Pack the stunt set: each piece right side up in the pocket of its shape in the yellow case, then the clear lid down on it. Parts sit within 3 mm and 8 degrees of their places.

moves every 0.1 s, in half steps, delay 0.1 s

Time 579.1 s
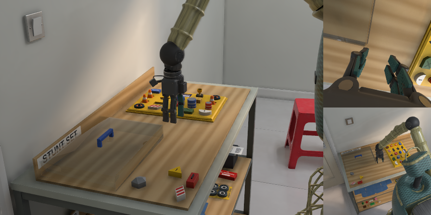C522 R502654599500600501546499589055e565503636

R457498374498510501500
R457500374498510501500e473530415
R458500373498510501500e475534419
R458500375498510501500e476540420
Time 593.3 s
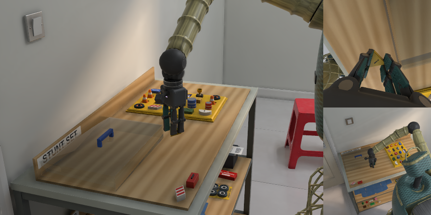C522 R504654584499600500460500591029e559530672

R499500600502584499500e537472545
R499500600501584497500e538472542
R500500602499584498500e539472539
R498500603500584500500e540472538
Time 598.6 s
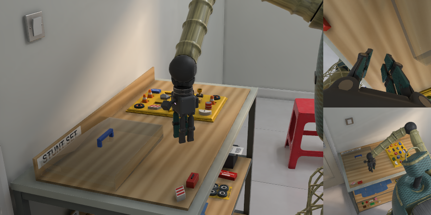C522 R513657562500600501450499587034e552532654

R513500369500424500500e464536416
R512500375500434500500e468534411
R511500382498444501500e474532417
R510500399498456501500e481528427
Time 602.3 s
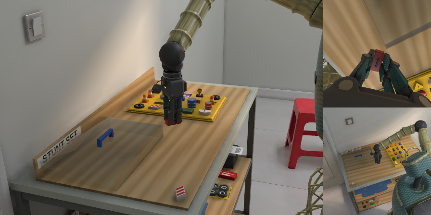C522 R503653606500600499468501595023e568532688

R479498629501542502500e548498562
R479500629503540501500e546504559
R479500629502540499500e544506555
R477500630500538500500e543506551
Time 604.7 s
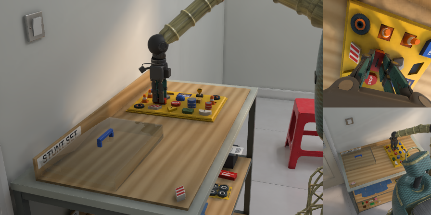C522 R492664677500600500535500594023e587542714

R501508497
R499508498
R500508500
hold
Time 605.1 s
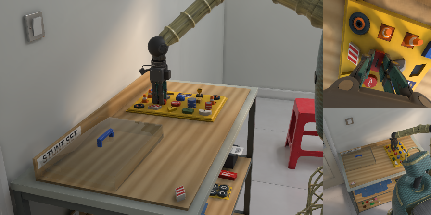C522 R492666677500600500535500594023e586543714

hold
R501500497500498500510
R501502497500498500507
R500500500500500500500
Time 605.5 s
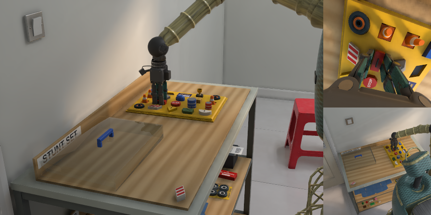C522 R492667677500600500534500594032e586543714

hold
R500494500
R501472497e513490506
R501444494e517478504
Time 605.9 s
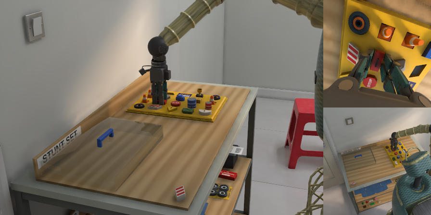C522 R492664677500600500534500594030e587542714

R502422477500496500500e517462497
R505418452500490500506e511456488
R507444413500482500500e491464475
R509474386502474499500e471474461
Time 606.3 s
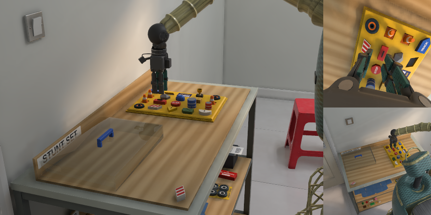C522 R492650670499600500530500595036e590536713

R511494373502466499500e460484454
R511498370500462500500e457490454
R511500370499460498500e455494450
R512500372499458498500e453496447
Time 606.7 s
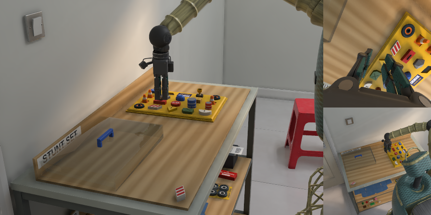C522 R495648640500600501501499600036e579531701

R511502370500456500500e453500447
R511498370498452501500e452502442
R512500372497450499500e453504440
R512500372500450500500e453508435
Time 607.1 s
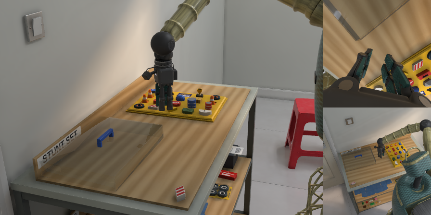C522 R497648612500600500466500594036e569531688

R511500370500450500500e452512434
R511500370500448500500e453510428
R512498372498448501500e453514425
R512500372498448501500e455518424
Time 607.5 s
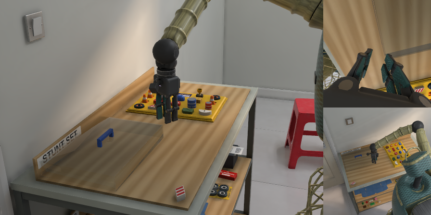C522 R499648588500600501437499577036e561533676

R512500372500448500500e458520420
R512500372500450500500e459522415
R511500370497450499500e462522413
R511498373497452499500e466524411
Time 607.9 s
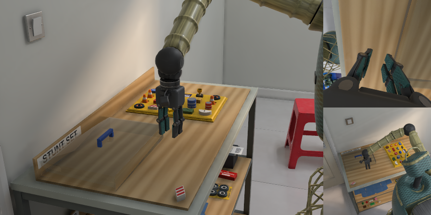C522 R502649560500600501412500548036e551537659

R513500374500454500500e470524406
R512502372500458500500e472528402
R512504372498460501500e476528402
R512510375498464501500e481530401
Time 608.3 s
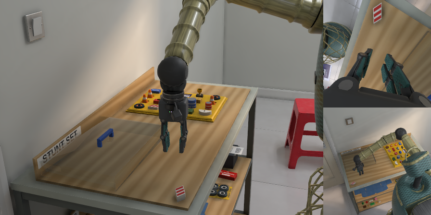C522 R505649529501600500401501513036e543544633

R510516388498470501500e485532404
R509524400498474501500e488536413
R506534426498480501500e492536434
R505536452499488503500e493534455
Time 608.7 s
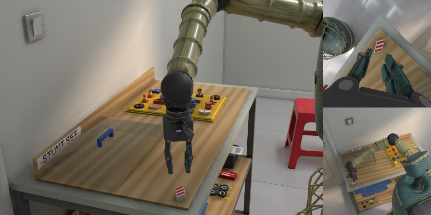C522 R507654508501600500400501492036e541551614

R502530477499494503500e495524477
R500522493498496501500
R500512500
hold
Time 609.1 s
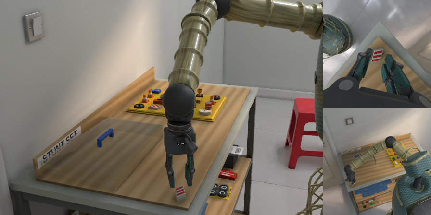C522 R507659504500600500401500489036e540555611

R500500500
hold
R500504500
R501522502
R501540502
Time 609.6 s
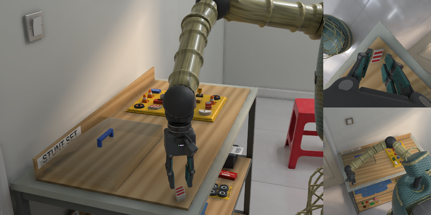C522 R507661505500600500401500489036e540556611

R500544500
R500534500500500500480e496522493
R501516502e497514499
R501504502
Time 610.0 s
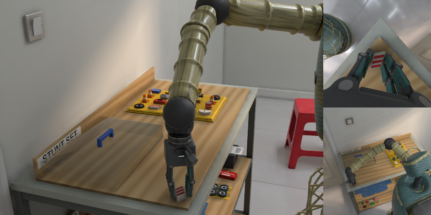C522 R507668505500600500401500489028e539559609

hold
hold
hold
R499472506500504500500
R498446520500508500500e505464523
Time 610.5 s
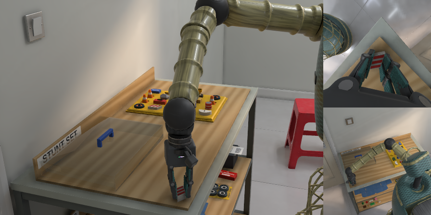C522 R507666505500600500401500490025e539558610

R499436559500514500500e508452561
R500446599500520500500e510448592
R496462623500526500500e515452611
R496480630501530497500e519462613
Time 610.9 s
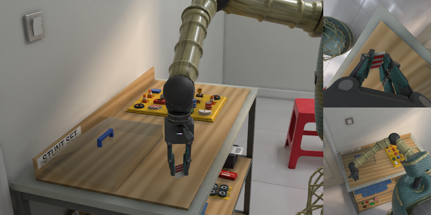C522 R507655520499600500400499501025e541550622

R495494632501534497500e523468608
R496500634502536499500e526472606
R496500634502538499500e531474603
R498500633502538499500e535478601
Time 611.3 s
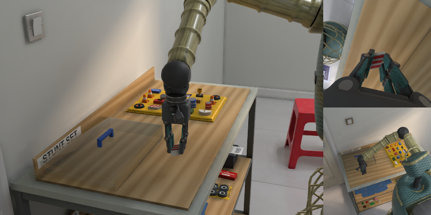C522 R506654552499600500405500530025e547541651

R497500631500540500500e540478598
R495498632500542500500e543478596
R495500632501544497500e545482592
R497500631502544499500e548482585
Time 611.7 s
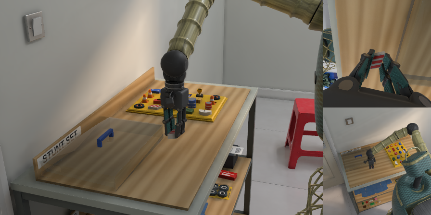C522 R505654580500600499419500558025e557537672

R497500631502546499500e553486585
R497498631500546500500e556486583
R497500631500546500500e556490578
R494498631502546499500e555494574
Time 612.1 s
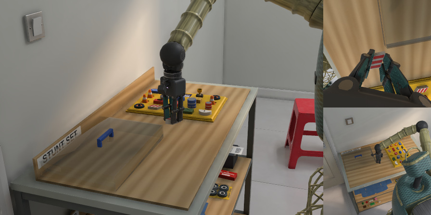C522 R505654609499600499443500582025e569534690

R496500630502546499500e558496570
R496500630502544499500e558498567
R497500631502544499500e558500563
R497500631500544500500e558502558
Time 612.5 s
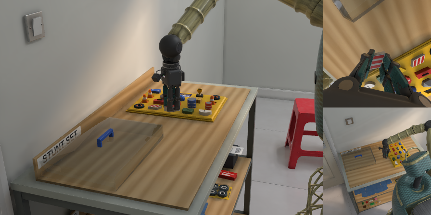C522 R504654637500600500473500596025e581534705

R497500631500542500500e558504556
R495498632502540499500e555506551
R496498630503536501500e553510547
R496500630503534501500e550512542
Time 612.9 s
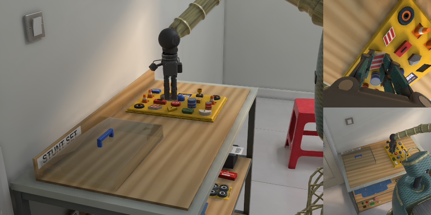C522 R503654666500600499503501600025e594536717

R496502630502534499500e548514539
R497502627500530500500e543516535
R497508620500526500500e535518530
R497512608503522501500e528520525
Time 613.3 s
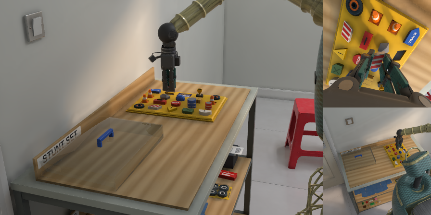C522 R502655693500600499526501597025e604540725

R497522582503516501500
R499528555503510501500
R500528526500506500500
R499520506500502500500
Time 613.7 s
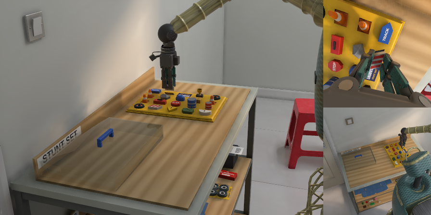C522 R502660707500600500534500594025e605544728

hold
R501502497
hold
hold
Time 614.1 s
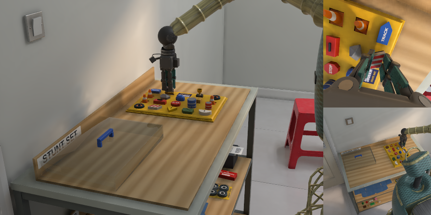C522 R502662706500600500534500594025e605544727

hold
R501504497
R502508496
R502508496
R501508497
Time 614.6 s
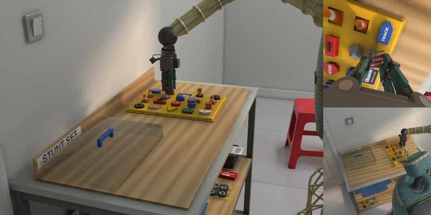C522 R502663706500600500534500594025e604545727

R501508497
R500508500
R500508500
R500508500
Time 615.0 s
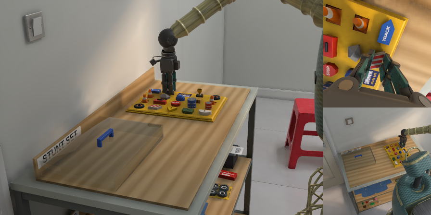C522 R502665706500600500534500594025e604546727

R499508498
R499506498e499508503
hold
R502502499
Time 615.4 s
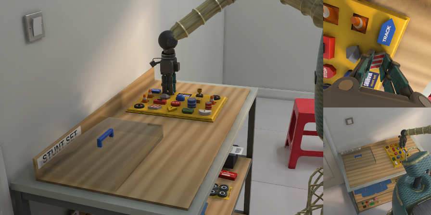C522 R502666706500600500534500594025e603547728

hold
hold
R500502500500500500510
R500502500500500500507
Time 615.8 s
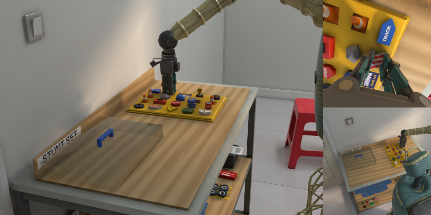C522 R503667706500600500534500594030e603547728

hold
hold
R501494497
R500472496500498500500
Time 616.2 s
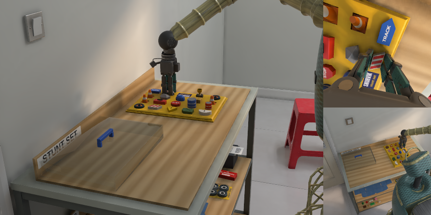C522 R503667706500600500534500594032e603547728

R497444492500494500500
R489418471501486502500e513466494
R481406446500480500500e500464486
R467420417500474500500e475466471
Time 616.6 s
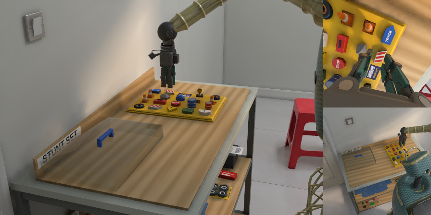C522 R500651700500600500525500597032e605540726

R457444397500470500500e453472459
R454470388502466499500e440484453
R453484383500464500500e432492448
R452494381499462498500e428500446
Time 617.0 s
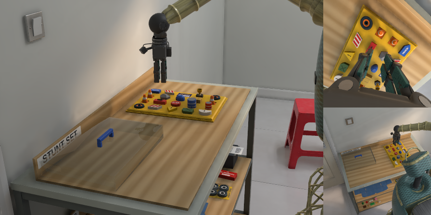C522 R492643680500600501504499600032e597536719

R452498381500460500500e429504443
R452500381500458500500e431510442
R454500380498458501500e430512437
R452500381498458501500e434512435
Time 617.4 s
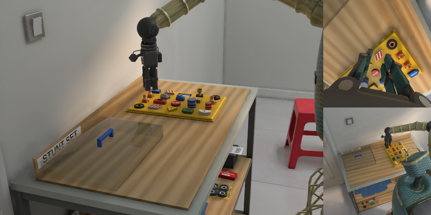C522 R480643652500600500471500596032e578537703

R452500381498458501500e434516432
R452500381500458500500e437518429
R453500383501456502500e439520425
R453500383501458502500e442522423
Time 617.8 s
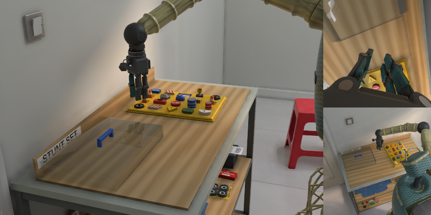C522 R470643627500600501442500581032e564541687

R455500382498460501500e443526420
R455500382498462501500e445526416
R453500383498462501500e448526410
R453498383501466502500e451532406
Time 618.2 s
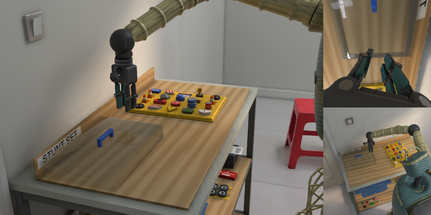C522 R460643601501600500421501561032e552546669

R454500385501470502500
R458500394499474503500
R462500406498478501500
R470500425498484501500e476526428
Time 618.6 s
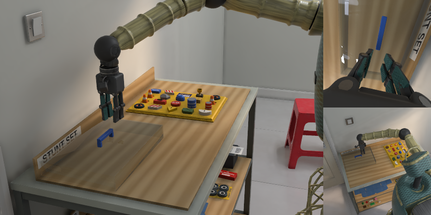C522 R450643578501600500410501544032e543553648

R476500442501490502500e484524444
R484500463501494502500
R491498478499496503500
R496498490
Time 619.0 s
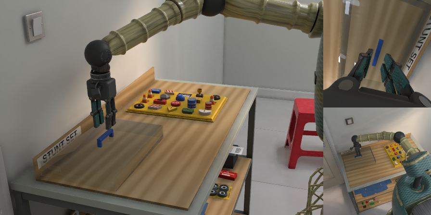C522 R446643569500600500408500538032e541556639

hold
R500500500500500500500
hold
R500504500
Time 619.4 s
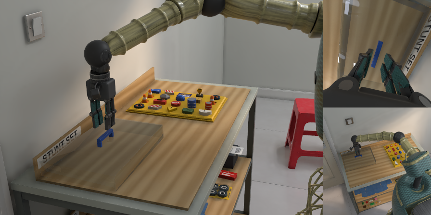C522 R446643569500600500407500538032e541557638

R502526499
R502552496500498500500
R502556496
R502544499500500500475
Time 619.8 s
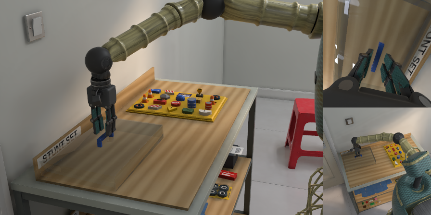C522 R447650568500600500407500537032e540559638

R500520500e496518500
hold
R500500500
hold
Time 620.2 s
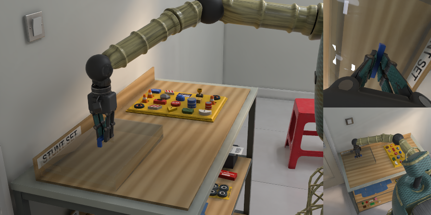C522 R447654568500600500407500537013e539563637

hold
R508474502500502500500
R520448509500508500500
R547432537500518500500
R576436566500526500500e541420599
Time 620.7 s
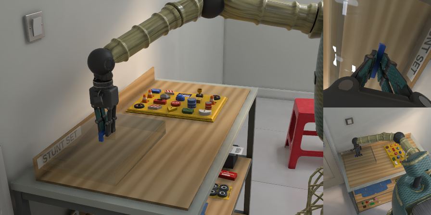C522 R451646571500600500410499544013e542554643

R594452587500534500500e551424619
R601472595499538498500e557436618
R598488597498542497500
R595496599500546496500
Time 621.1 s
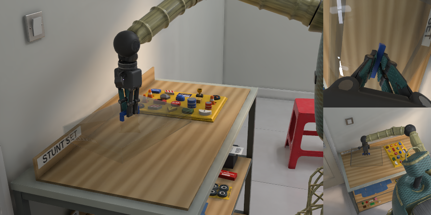C522 R472640591499600500426499567013e554539668

R587496601501548497500e566452591
R582496605501550497500e568462590
R575498609499552498500e572464585
R569500610499552498500e573468579
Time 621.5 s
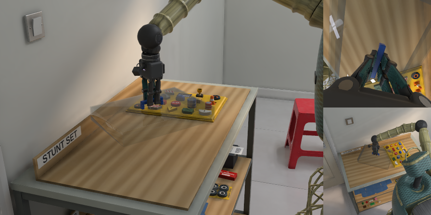C522 R489639613499600500456500590013e569529687

R563498612501552497500e573476575
R556498613501550497500e574478569
R551498616502550499500e573482565
R545498618502548499500e575486564
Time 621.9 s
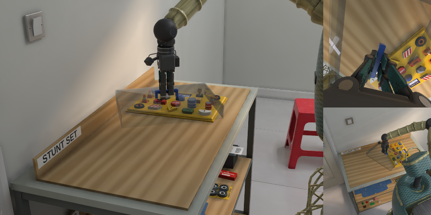C522 R502639637500600500492500600013e585524703

R537498620500544500500e573494561
R532498619500540500500e571500557
R526498613502534499500e564504550
R519498602502528499500e553506540
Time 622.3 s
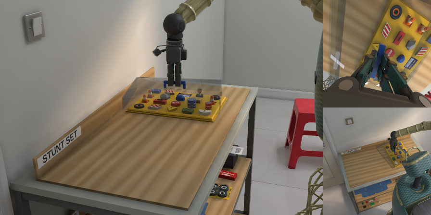C522 R509639662499600500522500597013e601524715

R511498582502520499500e541508531
R507498564500514500500
R503498543500508500500
R501498525502504499500
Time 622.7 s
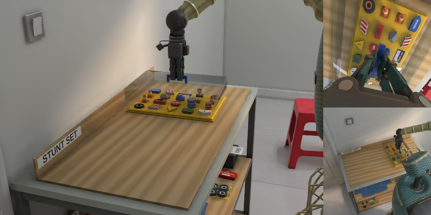C522 R511639677500600499533501594013e608526721

R500498512502502499500
hold
hold
hold
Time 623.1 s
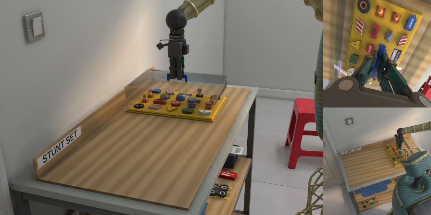C522 R511639679500600500534500594013e609526721

R501518497
R502536496
R502546496e485520502
R501542497e485520502
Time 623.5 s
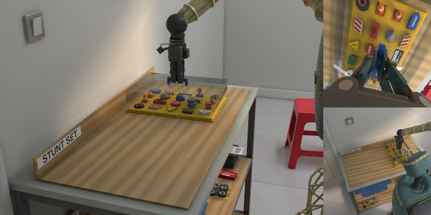C522 R511646678500600500534500594013e606528721

R502532499e489516502
R499520498
R499512498
R500508500
